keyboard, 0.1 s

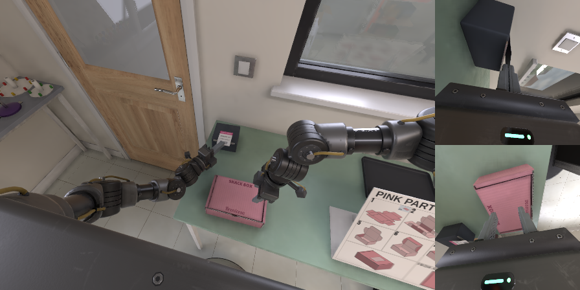R 136 617 262, -21 98 6, -26 0 -97, 45. L 16 674 513, 67 2 74, 1 -100 2, 0. Base. Camera 1621, 0 80 60, 100 0 0

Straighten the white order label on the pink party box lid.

R> d5 f2 w9 l2 x33 L> a1 r16 s1 x1
